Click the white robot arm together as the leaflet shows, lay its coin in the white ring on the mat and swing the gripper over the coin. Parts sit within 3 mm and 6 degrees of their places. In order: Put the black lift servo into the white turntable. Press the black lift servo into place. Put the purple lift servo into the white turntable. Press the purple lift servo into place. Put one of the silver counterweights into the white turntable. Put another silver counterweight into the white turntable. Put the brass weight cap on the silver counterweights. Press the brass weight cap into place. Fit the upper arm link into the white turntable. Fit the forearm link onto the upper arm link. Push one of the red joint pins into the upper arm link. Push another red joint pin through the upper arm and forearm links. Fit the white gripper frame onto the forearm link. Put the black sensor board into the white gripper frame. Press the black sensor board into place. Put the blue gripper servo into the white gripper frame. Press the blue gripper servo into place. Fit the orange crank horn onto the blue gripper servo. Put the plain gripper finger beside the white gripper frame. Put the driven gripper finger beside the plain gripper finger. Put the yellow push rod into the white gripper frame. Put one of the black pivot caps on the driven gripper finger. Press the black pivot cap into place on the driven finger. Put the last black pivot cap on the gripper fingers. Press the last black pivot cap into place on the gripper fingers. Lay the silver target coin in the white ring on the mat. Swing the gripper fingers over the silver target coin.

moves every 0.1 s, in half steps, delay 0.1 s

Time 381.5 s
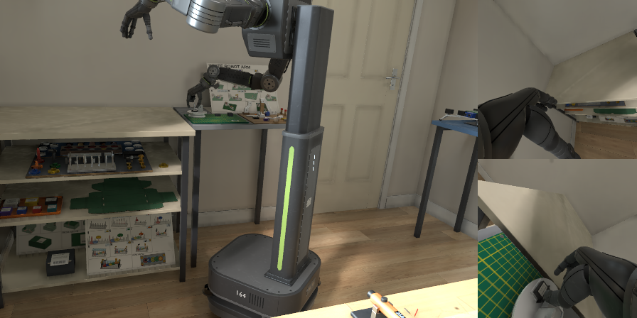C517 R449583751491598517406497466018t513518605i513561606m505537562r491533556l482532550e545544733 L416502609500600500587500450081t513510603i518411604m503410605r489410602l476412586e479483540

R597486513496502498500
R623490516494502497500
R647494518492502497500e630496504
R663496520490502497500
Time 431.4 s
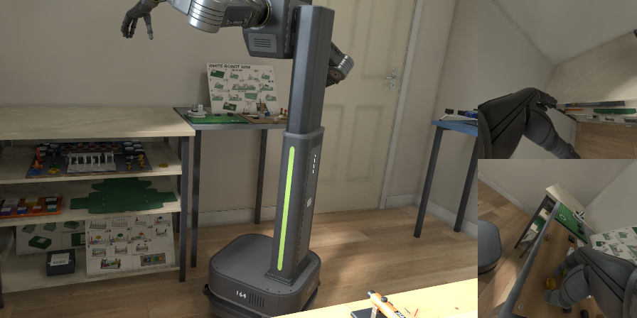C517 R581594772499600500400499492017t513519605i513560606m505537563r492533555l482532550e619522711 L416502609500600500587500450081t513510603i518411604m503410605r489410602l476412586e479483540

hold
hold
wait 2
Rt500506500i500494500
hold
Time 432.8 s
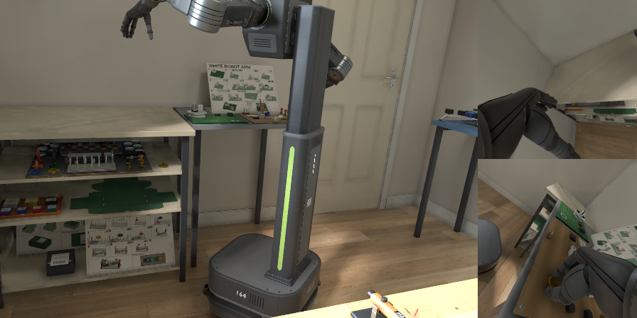C517 R581596772499600500400499492007t513524605i513552605m505537561r492534554l482533549e619523712 L416502609500600500587500450081t513510603i518411604m503410605r489410602l476412586e479483540

Rm500500497r500500498l501500498
Rt501512497i502488497r500500498l500500498
hold
Rm500500497r500500498l500500498
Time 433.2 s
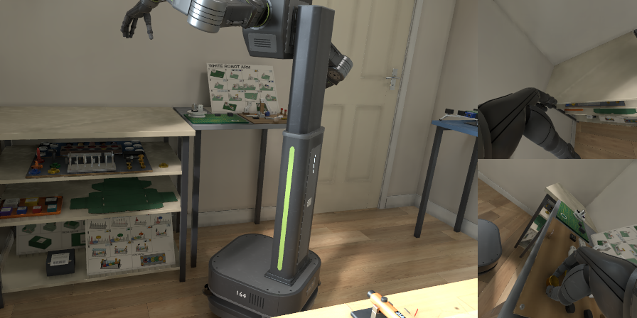C517 R581596772499600500400499492006t513526604i513552606m505537558r492534551l483533546e619523712 L416502609500600500587500450081t513510603i518411604m503410605r489410602l476412586e479483540

hold
R500492500
R500478500m500500498r500501498l500501499
R498458500
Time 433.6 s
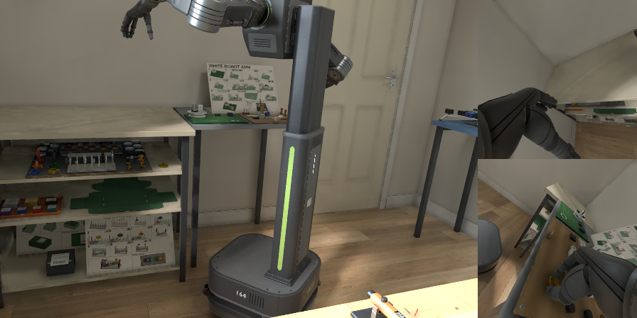C517 R581596772499600500400499492006t513526604i513552606m506537555r492533550l482533544e619523712 L416502609500600500587500450081t513510603i518411604m503410605r489410602l476412586e479483540

R492436499
R470420497500502500500
R442408494
R406412491500504500500m500501499r500501499l500501499
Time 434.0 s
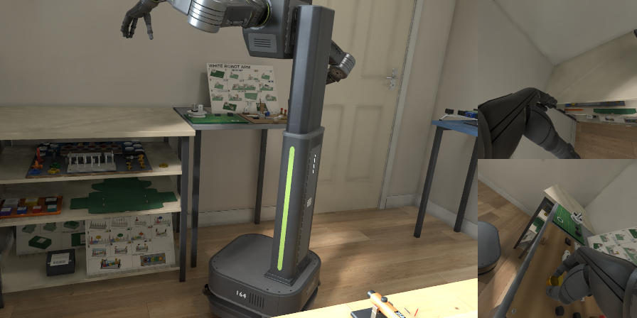C517 R579587772499600500400499492006t513526604i513552606m506537554r492534548l482534544e621519710 L416502609500600500587500450081t513510603i518411604m503410605r489410602l476412586e479483540

R373426488500504500500
R347448483500504500500
R331468482500506502500
R323482481500506502500
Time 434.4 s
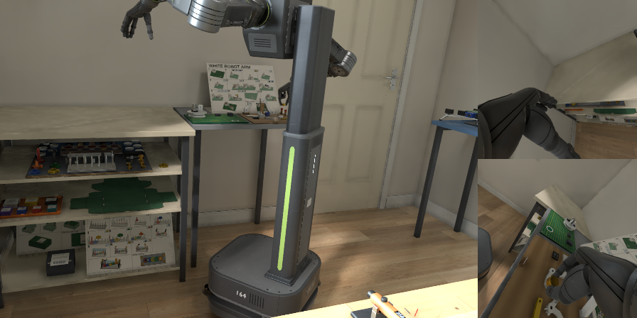C517 R563575771500600501400500494007t513526604i513552606m506538553r492535547l482535543e622518713 L416502609500600500587500450081t513510603i518411604m503410605r489410602l476412586e479483540

R319490481500506502500
R317494483500506502500
R317498483500506502500
R317498483500506502500
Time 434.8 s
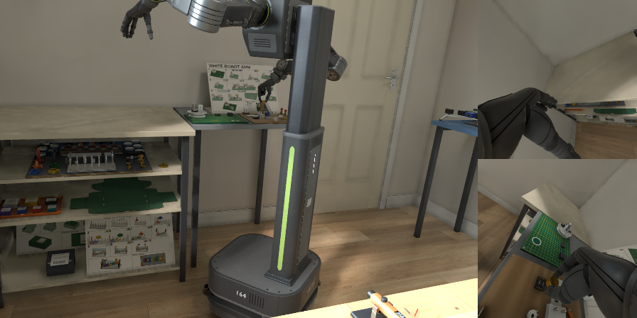C517 R535573768500600500400500497007t513526604i513552606m506538553r492535547l482535543e614525723 L416502609500600500587500450081t513510603i518411604m503410605r489410602l476412586e479483540

R319498483502506502500e372566558
R319498483502506502500e359566547
R319498481502506502500e346562536
R319498481502506502500e339552527
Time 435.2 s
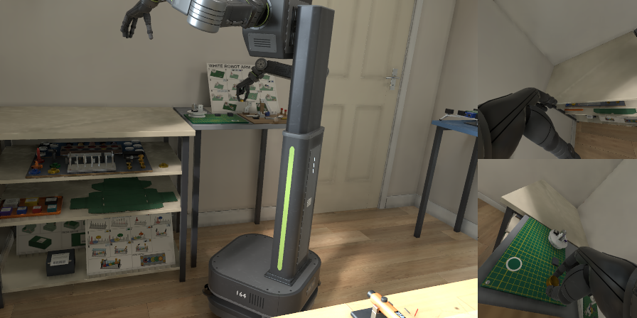C517 R507574765500600500400500501007t513526604i513552606m506538553r492535547l482535543e595535733 L416502609500600500587500450081t513510603i518411604m503410605r489410602l476412586e479482540

R319496481502506502500e334540518
R327498481e336528508
R337498482500504502500
R355500484
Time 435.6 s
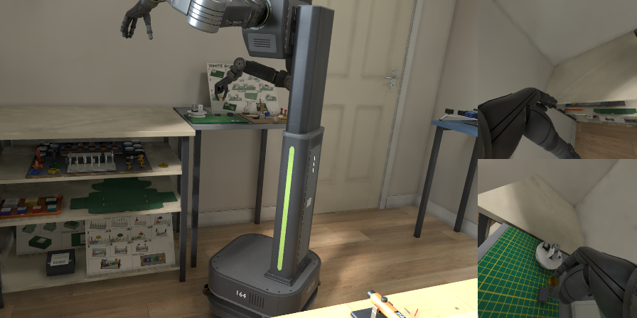C517 R479574763500600500400500504007t513526604i513552606m506538553r492535547l482535543e570542737 L416502609500600500587500450081t513510603i518411604m503410605r489410602l476412586e479483540

R373502486502502502500
R393506488502502502500
R413510490
R436514492
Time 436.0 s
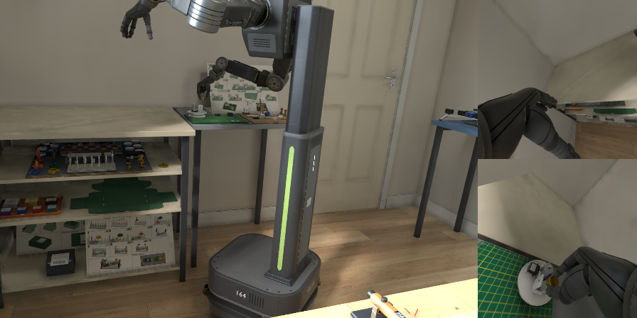C517 R458574760500600500400500506007t513526604i513552606m506538553r492535547l482535543e550543737 L416502609500600500587500450081t513510603i518411604m503410605r489410602l476412586e479483540

R460518494
R480516498
R492510499
hold
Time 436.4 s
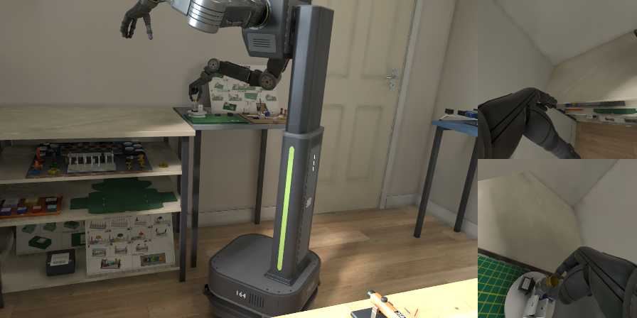C517 R449577759499600500400499506007t513526604i513552606m506538553r492535547l482535543e543542736 L416502609500600500587500450081t513510603i518411604m503410605r489410602l476412586e479483540

hold
hold
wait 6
Rt502511497r499501499
hold
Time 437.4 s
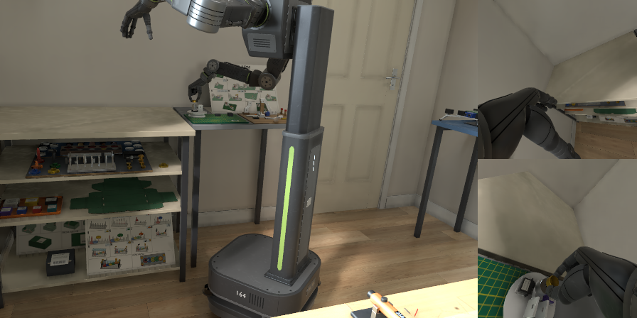C517 R449577759499600500400499506007t513526604i513552606m506538553r492535547l482535543e542542736 L416502609500600500587500450081t513510603i518411604m503410605r489410602l476412586e479483540

hold
hold
hold
R504498500
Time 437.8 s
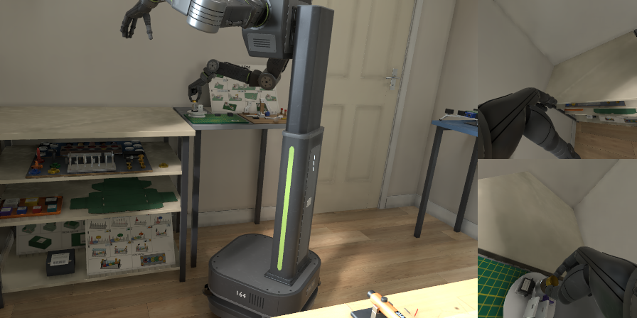C517 R449577759499600500400499506007t514526604i513552606m506538553r491536547l482535543e542542736 L416502609500600500587500450081t513510603i518411604m503410605r489410602l476412586e479483540

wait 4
R504500500502502500500
R506500501504504502500
R506504501
R504506500
